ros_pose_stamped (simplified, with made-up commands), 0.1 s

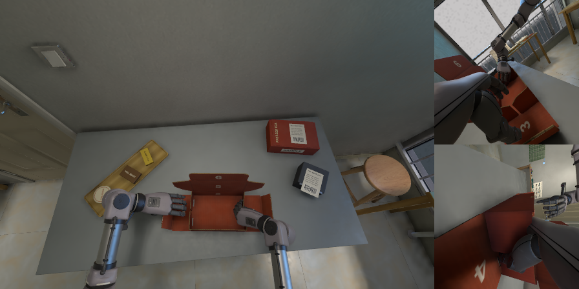R 354 -111 21, 68 8 -73, -13 99 -1, 0, tips 15 41 123, 21 53 126, 5 51 125, -11 49 121, -28 47 109. L 325 177 115, 0 -27 -96, 1 96 -27, 72, tips 15 -5 124, 25 -93 125, 5 -91 125, -15 -97 122, -38 -96 106. Base. Head 0 63. Camera 224 0 905, 45 0 -89, 0 -100 0
right_pose: {position: {x: 0.3544, y: -0.1113, z: 0.0211}, orientation: {x: -0.062, y: 0.929, z: 0.018, w: 0.365}}
right_gripper: {position: 0.0000}
right_thumb: {thumb_x: 0.0152, thumb_y: 0.0405, thumb_z: 0.1232}
right_index: {index_x: 0.0209, index_y: 0.0533, index_z: 0.1263}
right_middle: {middle_x: 0.0050, middle_y: 0.0507, middle_z: 0.1247}
right_ring: {ring_x: -0.0109, ring_y: 0.0488, ring_z: 0.1209}
right_little: {little_x: -0.0281, little_y: 0.0472, little_z: 0.1089}
left_pose: {position: {x: 0.3252, y: 0.1772, z: 0.1149}, orientation: {x: 0.006, y: 0.991, z: -0.134, w: 0.000}}
left_gripper: {position: 0.0717}
left_thumb: {thumb_x: 0.0151, thumb_y: -0.0053, thumb_z: 0.1243}
left_index: {index_x: 0.0247, index_y: -0.0930, index_z: 0.1252}
left_middle: {middle_x: 0.0050, middle_y: -0.0912, middle_z: 0.1250}
left_ring: {ring_x: -0.0152, ring_y: -0.0968, ring_z: 0.1220}
left_little: {little_x: -0.0384, little_y: -0.0958, little_z: 0.1062}
base: {forward: 0.0000, left: 0.0000, turn_left: 0.000}
head: {pan: -0.001, tilt: 1.101}

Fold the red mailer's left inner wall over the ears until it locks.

right_pose: {position: {x: 0.3496, y: -0.1115, z: 0.0105}, orientation: {x: -0.066, y: 0.925, z: 0.021, w: 0.375}}
right_thumb: {thumb_x: 0.0193, thumb_y: 0.0679, thumb_z: 0.1097}
right_index: {index_x: 0.0188, index_y: 0.0329, index_z: 0.1169}
right_middle: {middle_x: 0.0050, middle_y: 0.0429, middle_z: 0.1211}
right_ring: {ring_x: -0.0109, ring_y: 0.0466, ring_z: 0.1199}
right_little: {little_x: -0.0284, little_y: 0.0468, little_z: 0.1088}
left_pose: {position: {x: 0.3233, y: 0.2077, z: 0.1066}, orientation: {x: 0.004, y: 0.986, z: -0.167, w: 0.000}}
left_gripper: {position: 0.0901}
left_thumb: {thumb_x: 0.0151, thumb_y: 0.0061, thumb_z: 0.1243}
left_index: {index_x: 0.0257, index_y: -0.1005, index_z: 0.1258}
left_middle: {middle_x: 0.0050, middle_y: -0.1022, middle_z: 0.1250}
left_ring: {ring_x: -0.0161, ring_y: -0.1060, ring_z: 0.1220}
left_little: {little_x: -0.0399, little_y: -0.1018, little_z: 0.1037}
base: {forward: 0.0001, left: 0.0000, turn_left: 0.000}
